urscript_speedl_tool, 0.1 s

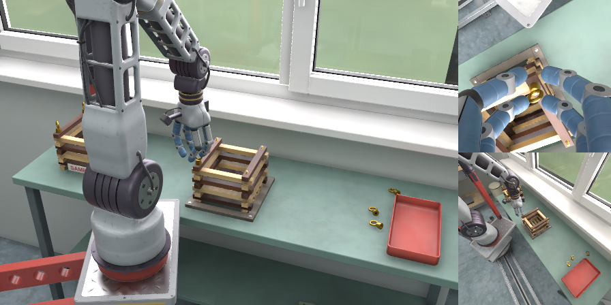R -95 694 1153, -1 100 0, -69 -1 72, 14, tips 18 -15 147, 18 15 146, -18 16 147, -18 -15 147. Base. Camera 1584, 0 52 86, 100 0 0

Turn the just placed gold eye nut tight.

speedl(in_tool([-0.009, -0.036, -0.010, 0.05, 0.09, -2.20]), a=5)
rq_move(226)
set_thumb([0.000, 0.000, 0.000])
set_index([0.000, 0.000, 0.000])
set_middle([0.000, 0.000, 0.000])
set_ring([0.000, 0.000, 0.000])
set_base([0.000, 0.000, 0.00])
